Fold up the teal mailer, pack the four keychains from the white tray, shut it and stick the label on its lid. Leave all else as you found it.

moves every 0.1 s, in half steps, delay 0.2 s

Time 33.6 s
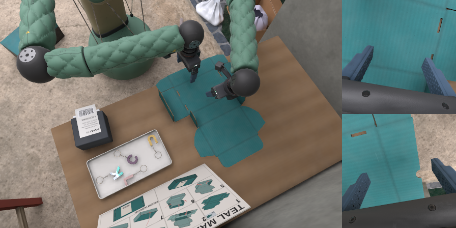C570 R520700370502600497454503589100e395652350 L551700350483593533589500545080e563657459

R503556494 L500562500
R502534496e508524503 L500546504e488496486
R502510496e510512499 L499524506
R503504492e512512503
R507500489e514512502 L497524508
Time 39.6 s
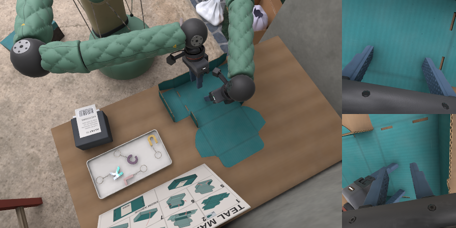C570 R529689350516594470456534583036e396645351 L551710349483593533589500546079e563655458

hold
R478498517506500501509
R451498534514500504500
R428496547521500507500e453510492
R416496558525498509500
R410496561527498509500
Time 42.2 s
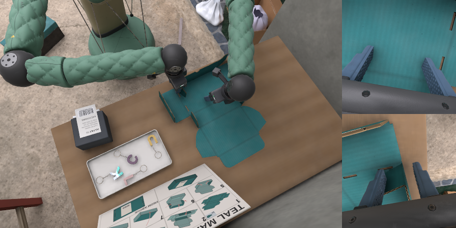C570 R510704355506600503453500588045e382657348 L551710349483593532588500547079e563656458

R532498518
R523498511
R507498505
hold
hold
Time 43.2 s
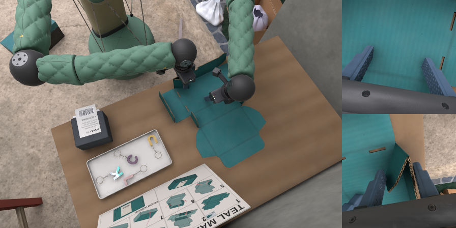C570 R517703359506600503453500588037e388656349 L551710349483593532588500547079e563655458

Re508508501
hold
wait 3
L497506510502500500465
L497488510502502500500
L495460511498510502500
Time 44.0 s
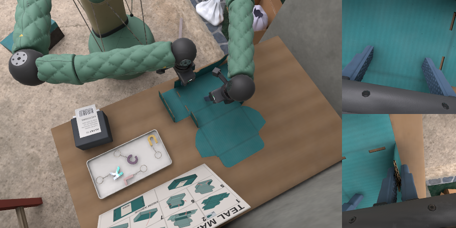C570 R517704360506600503453500588008e388656349 L551709349483593533588500547080e563656458

L495434511494520503500e496472498
L496422514487538504500e500448502
L494422517483552504500e505438511
L496434532481558504500e521456529
L496444546481558506500e534476538
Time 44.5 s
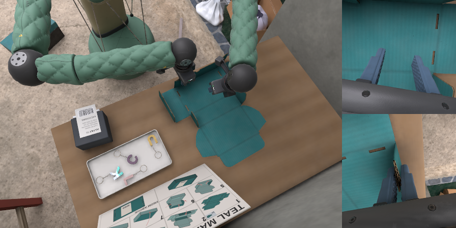C570 R517703360506600503453500588008e387655349 L550695352489595529598505522044e567644463

L498468564483558506500e547500558
L496484578483560506500e554508569
L496498582483560508500e555516577
L496498584481560508500e553522577
L498500582481558506500e549524579
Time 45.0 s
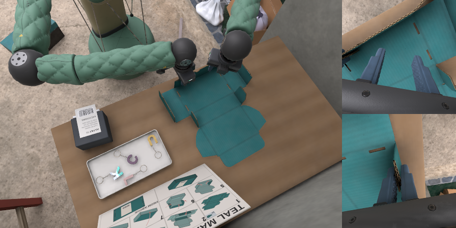C570 R517703360506600503453500588008e387655349 L549687371497599515591509460044e582640483

L500500581483558506500e544522582
L500502579483558506500
L501504577483556506500
L501516571485548506500
L501530559489536505500
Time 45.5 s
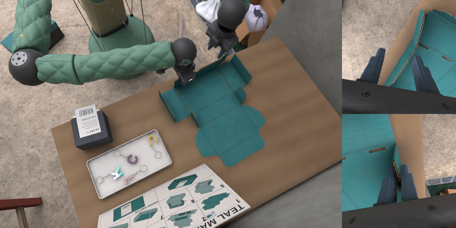C570 R517703360506600503453500588008e387656349 L549688390496600501561503421044e595644508

L502548534496520503500
L500558514
L498552502
L500540498e499536490
L517520494
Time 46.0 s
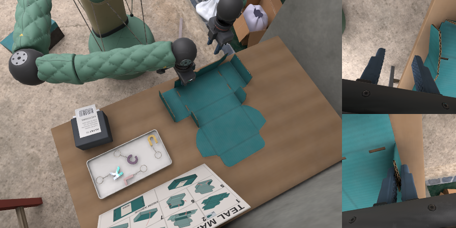C570 R517703360506600503453500588008e388656349 L550701398493600497547500412044e598653518

L533506492
L540496487
R498498502 L536496482
L531496474
L525498465
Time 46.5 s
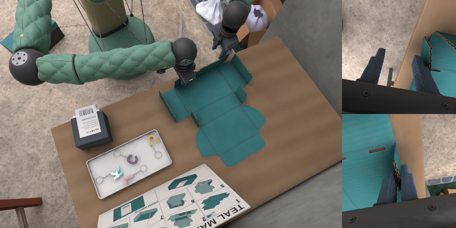C570 R517703360506600503453500588008e388656349 L558704395493600497547500412044e598656518

L513498457
L501496456
L489496458
L480496465e483500456
L473496472
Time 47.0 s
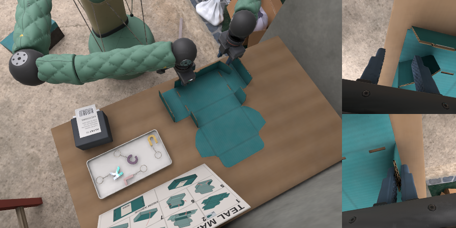C570 R517703360506600503454500589008e387656349 L561704384493600497547501412044e595657508

L468496478
L465498486
L467496492
L465496490
L466498484
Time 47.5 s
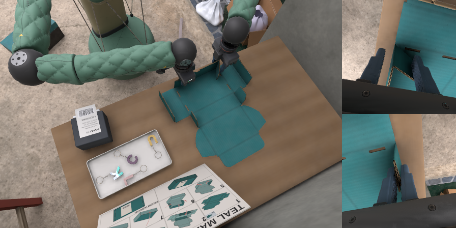C570 R517703360506600503453500588008e387655349 L552704378494600497547500412044e593656502

L479498487
hold
hold
hold
L498496504500500500460
L495496505500500500460
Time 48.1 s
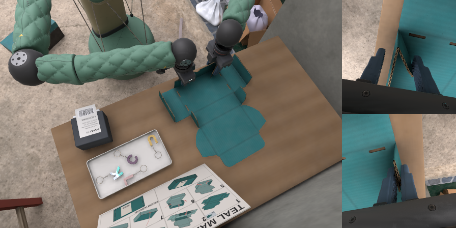C570 R517703360506600503453500588008e387655349 L549704376494600497547500412044e591656498

L497496506500500500460
L500498504500500500466
L500498502
hold
hold
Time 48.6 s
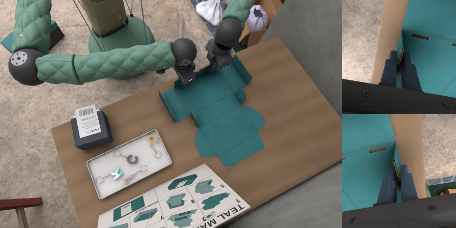C570 R517704360506600503454500589008e387655349 L549704377494600497547500412008e591656499

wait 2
R498496502500498500540 L500498502500500500540
R498496502500498500540 L500498502500500500540
R498496502500498500540 L500498502500502500540
R498498502500498500540 L498496502500502500540
R500498502500500500540 L498496502500500500540
R500498502500500500540 L498496502500500500540
R500496502500500500531 L498498502500500500540
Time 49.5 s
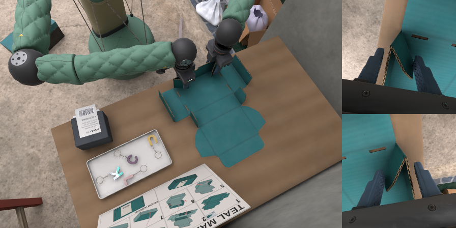C570 R517704360506600503453500588059e387655349 L549704377494600497547500412048e591656499

L498498500500500500531
hold
hold
R503496492 L503494494
R511492475 L513492477e487498472
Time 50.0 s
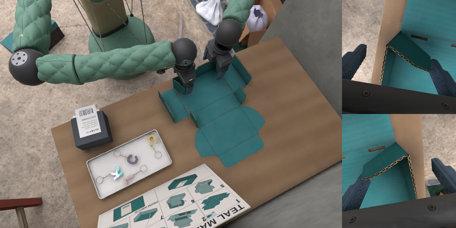C570 R517703360506600503453500588100e388655349 L549704377494600497547500412100e591656499

R513480473 L513480473
R508464487 L506462485
R502446500 L500446498
R498436504 L500436504
R498446502 L500446502
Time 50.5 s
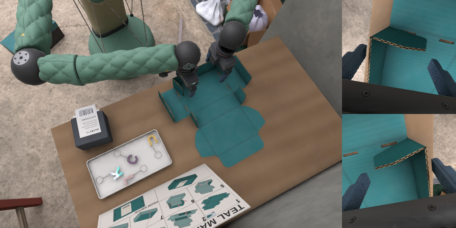C570 R519699355506600504453500588100e390653349 L551699372493600497547501412100e590653495

R498472500 L498472500
R500494500 L498494500
hold
hold
hold
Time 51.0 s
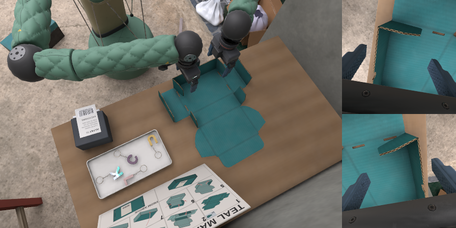C570 R519690355506600503453500588100e390650350 L551691372493600497547501412100e589650495

hold
R496496501 L498496502
L498496502
R498498502
hold
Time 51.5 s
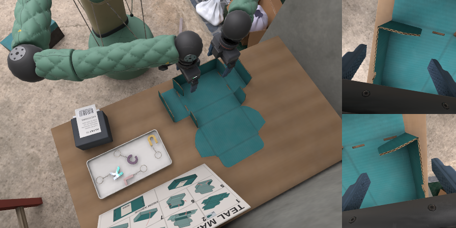C570 R519690355506600503453500588100e390650349 L551690372493600497547500412100e589650495

hold
R502498486501520504460 L506494499504480497460e490496481
R506500468503542510460 L515492494511458495460
R510500453504560515460 L524490489519440494460
R511502445506572519460e553494511 L528490485523428495464e470484448
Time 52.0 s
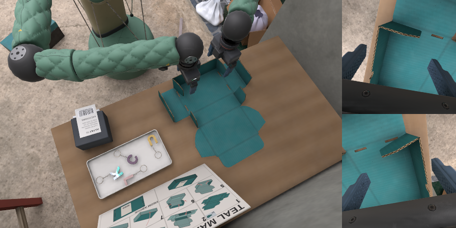C570 R520691351502600504472496596084e392649350 L553690371496600501564504423070e588648493

R511502441505578521472 L530486486523422493500e468480448
R511498441505580521500 L528484487523420491500e466488445
R511498443505578521500 L526484489523422491500e464480445
R513500441505580521500 L526486487523420493500e462468447
R513504441505580521500 L528486485523420493500e460476447
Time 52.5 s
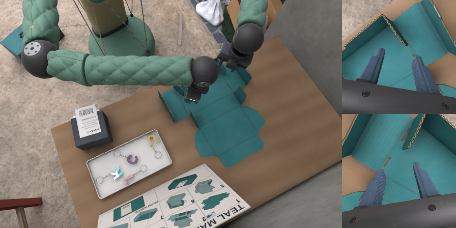C570 R523692334488598515545492589045e404646352 L561687367494598521599509487045e582641483

R515500445504576521500 L526486485523424493500e456470446
R512500453504566519500 L520488488519434492500e461478453
R508498465502552512500 L515486492515448494500e468498462
R504498482501528506500 L508492497508472497500e477512471
R500498496
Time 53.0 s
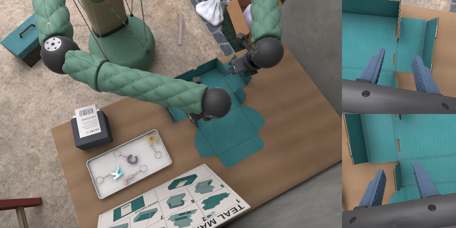C570 R527692322485595527586499550045e417646356 L567685364484594531590501544045e575633475

R500496504498500500500
hold
hold
R500498502500500500500
hold
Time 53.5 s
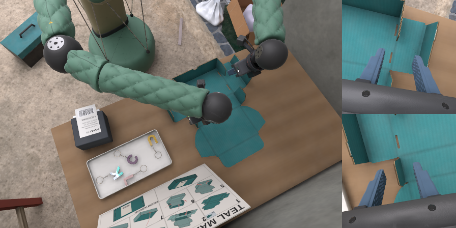C570 R527692321486595527588500547045e417646357 L567684363483593532588500547045e574632474

R498498502 L500498502
L500498502
hold
hold
R500514502
R500530502
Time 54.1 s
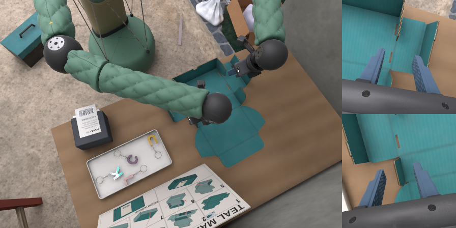C570 R527693321486595527588500547045e417647357 L567685363483593532588500547045e574633474

R498540502
R498538502
R498536502
R500534504500498500500
R500520504
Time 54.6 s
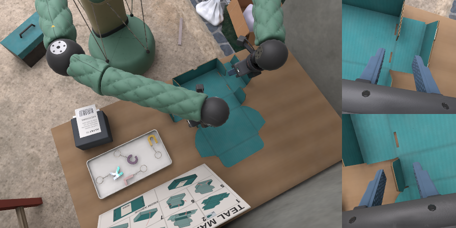C570 R527703321485595527588500547045e417652356 L567685363483593532589500547045e574633474

hold
R498496502
hold
R498496502500500500460
R498498502500500500460
R500498502500500500460
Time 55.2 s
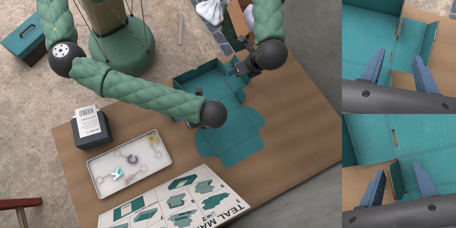C570 R527706321485595527588500548045e417654356 L567685363483593532589500547045e574633474

R500496502500500500465
hold
hold
R498496502496500498500
R495494505481500490500
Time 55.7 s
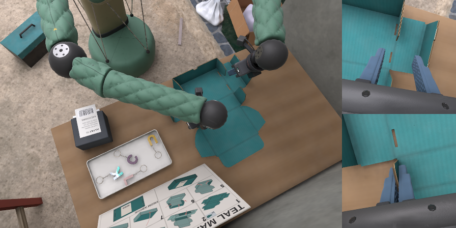C570 R527706321485595527588500548002e417654356 L567685363483593532589500547045e574633474

R495490509466500482500e452490484
R493490511459500477500e442484481
R495490509459500477500e439488486
R495492509459500477500
R495494509455500476500 L502504498
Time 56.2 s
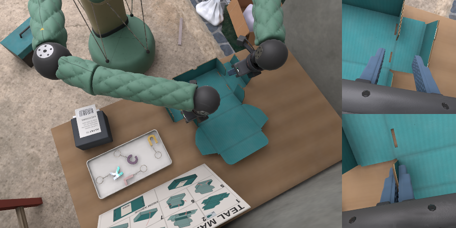C570 R526704323500600499588500547002e402649352 L567684363484593532588500547045e574633474

R495494511455498476500 L506514485
R492496513457498476500 L510534471500498500500
R493496511457500476500 L511542463e457536440
R495498509459500477500 L510544465e455534440
R497496510474498485500 L504540486
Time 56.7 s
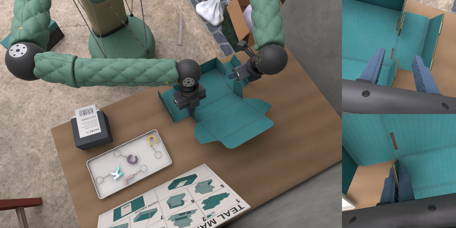C570 R524704325521589460588500547002e386647349 L569691358483593532588500547045e570637468

L497540508
L496538518
L494536517
L495520509
hold
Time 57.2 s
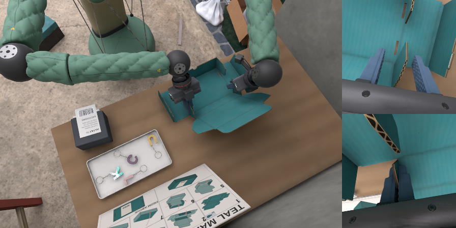C570 R524704327527583451588500548002e383647349 L569703358483593532588500547045e571643467

L498496504
L498496504
hold
hold
R502498500 L501496504
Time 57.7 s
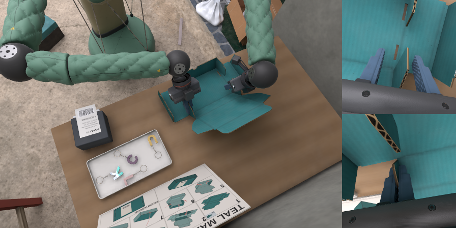C570 R524704326527583451588500548002e383647349 L568703358483593532588500547045e571643468

R504498500
hold
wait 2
L500496502498500500460
L500496502498500500460
L500498504500500500460
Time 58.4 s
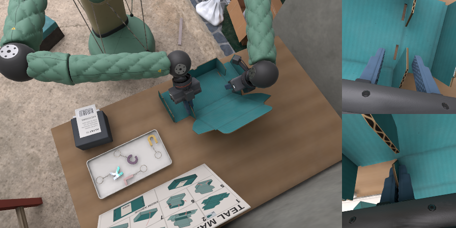C570 R524704326527583451588500548002e383647349 L568703358483593532588500547045e571643468

L500498504500500500467
hold
hold
hold
hold
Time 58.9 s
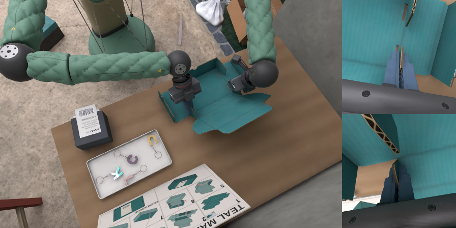C570 R524704326527583451588500548002e383647349 L568703358483593531588500547002e571643468

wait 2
R500498502498500500540
R500498502498500500540
R500496502498500500540
R500496502500500500540
R500496502500500500534
hold
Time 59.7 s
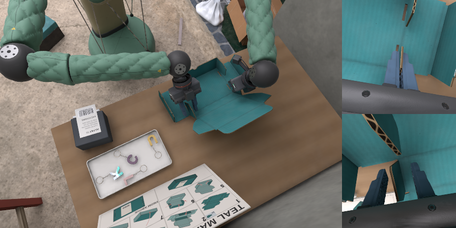C570 R524704326527583451588500548067e383647349 L569703358483593532588500548002e571643468

hold
hold
R497484510
R489464523
R484448530
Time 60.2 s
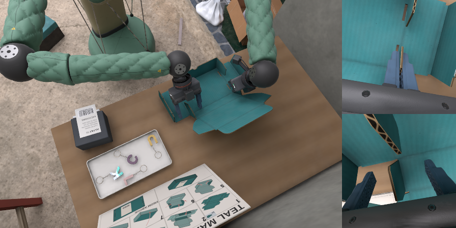C570 R524703327527583451588500548080e383647349 L569703358483593532588500547002e571643468

R482444534e498478502
R484454532501488506500 L500500504491500495500
R490470529502464516500 L497506508474500485500e528496536
R490484529505440527500 L497510512462500479500e545492562
R488484535508424533500 L496510514460500479500e543492562
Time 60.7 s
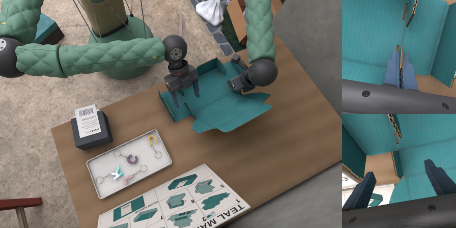C570 R520692334528585455581504558080e379640349 L568704358487596524588500548002e575642473

R485484536507414537500 L497512510461500477500
R483484536507410539500 L497512508461500477500
R481484538509408539500 L497514506461500477500
R481480540509406541500e534488504 L499514506459500477500
R479482536507410539500e544486505 L497516506464502481500
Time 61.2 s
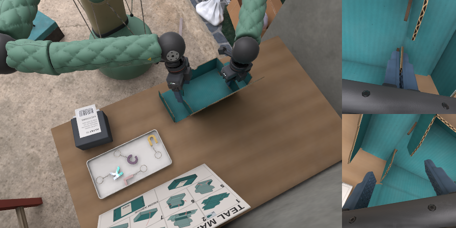C570 R515688344520597485504514599080e377637350 L567708360509598484588500548002e587639492

R482482530506422533500e544490505 L497520506481502490500
R485488520505444525500 L500524502494500497500
R491494507502474512500
L500522502
hold
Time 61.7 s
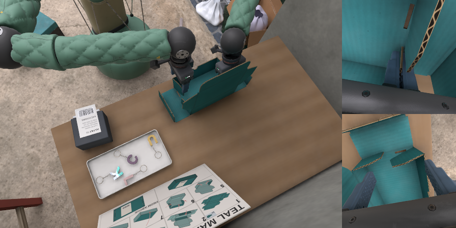C570 R512685350502600495452505588080e384633351 L567710361516594470588500547002e590639498

hold
R502522502500500500530 L500522502
R501544504
R500550502
R500538498
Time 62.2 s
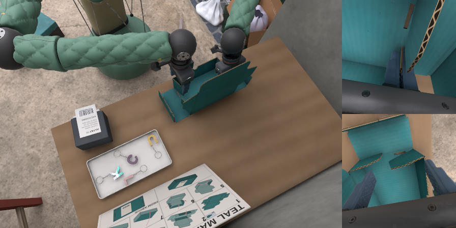C570 R512691350502600495452505588101e385636350 L567710361516594470588500547002e590640498

R505524491
R510508483
R510502481
R508502483e516502502
R505506491e514502502
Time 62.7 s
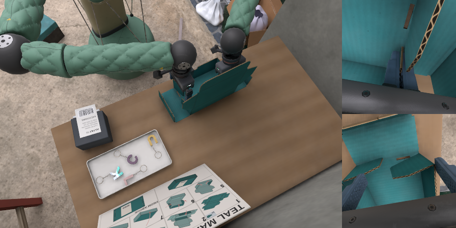C570 R514697346502600496452505588110e386639350 L567710361516594470588500547002e590640498

R502510496e514514500
R500510500e510518499
R500510500e512514499
Re510508501
hold
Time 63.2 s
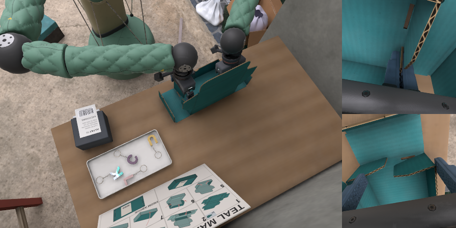C570 R515697346503600494453507588109e387639350 L567710361516594470588500548002e590640498

hold
R500508498504500502497 L500514502502500500534
R500508496 L500508502
L500502502
R500508500504500500500 L500498504500500500500
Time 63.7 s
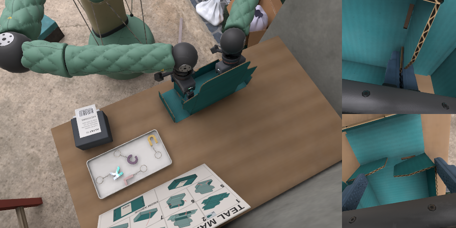C570 R515697345503600494453507588106e387638350 L567710361516594471588500548002e590640498

L497496510491500495500e505502509
R498508502 L494494515477500487500e513498528
L489490521470500484500
L492490519472500484500
L493498511483500490500
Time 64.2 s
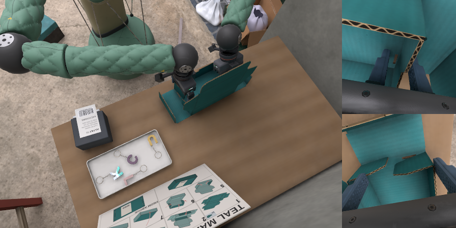C570 R515697345504600493452507588106e387638350 L566709363523588459588500548036e593639505

L496506503
L498504500
hold
hold
L500500502500498500464
L500502504500496500500
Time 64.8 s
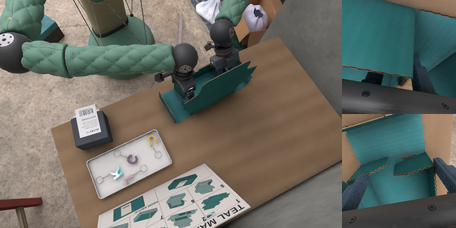C570 R515697345504600494452507588106e387638350 L565709365526584452588500548036e594640508

L500504504
L498510504
L498514502
L500518502
hold
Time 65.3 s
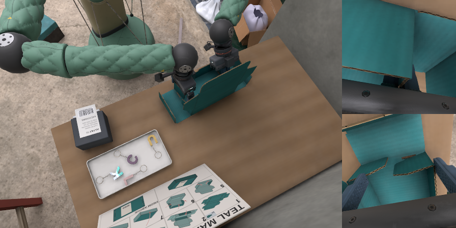C570 R515697345504600494452507588107e387638350 L565709365528583452587500550003e594640507

hold
R495496505504502502503
R493486507
R487476510
R482470514502508500500
R484472518502540496500
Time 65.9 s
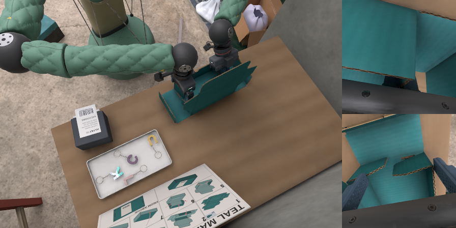C570 R514696346503600495453506588110e386637350 L565709365528583452587500550002e594640508

R487478521505576493500
R488486515505592491500e492500499
R488492502505594491500e488494501
R488494482505596491500 Le496512485
R492500467505596489500
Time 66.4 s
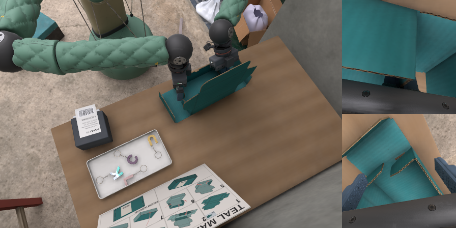C570 R511691349506600495506504600109e380635350 L565709365528583452587500550002e594640508

R498508449505596489500
R503522444505588491500
R505536456503568494500e514522498
R506546481500540496500e516522498
R505552495500518498500e514528498
